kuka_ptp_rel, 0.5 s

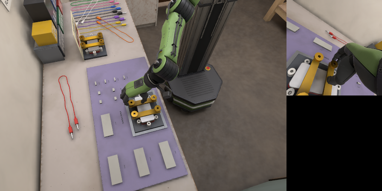R joints 29 45 50 -79 78, 445 -667 75, -3 -3 -100, -19 -98 3, 50, tips 15 16 124, 22 81 126, 4 80 126, -13 77 121. Torso joints 804. Base. Camera 795 -738 728, -49 15 -86, 28 96 1

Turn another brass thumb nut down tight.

PTP_REL {A1 13.46, A2 -0.83, A3 -19.49, A4 14.47, A5 -4.40}
GRIP(46.5)
SET_middle({middle_x -0.4, middle_y 0.7, middle_z 0.1})
SET_ring({ring_x -0.1, ring_y 3.0, ring_z 0.2})
